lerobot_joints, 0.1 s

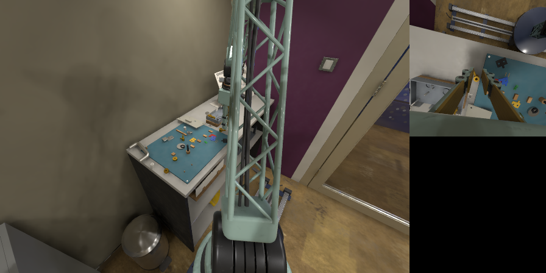R joints 57 30 112 1 37 117, 404 -582 60, 1 0 -100, -8 100 0, 26. Torso joints 46. Head -53 39. Camera 32 141 618, 46 -62 -63, -80 -60 0
{"j1.pos": 57.5, "j2.pos": 30.3, "j3.pos": 112.2, "j4.pos": 0.8, "j5.pos": 37.0, "j6.pos": 117.3, "grip.pos": 15, "t1.pos": 45.9, "pan.pos": -53.2, "tilt.pos": 39.3}

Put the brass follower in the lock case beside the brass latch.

{"j1.pos": 57.4, "j2.pos": 30.6, "j3.pos": 112.1, "j4.pos": 0.3, "j5.pos": 37.1, "j6.pos": 117.7, "grip.pos": 15, "t1.pos": 46.0, "pan.pos": -53.1, "tilt.pos": 39.2}
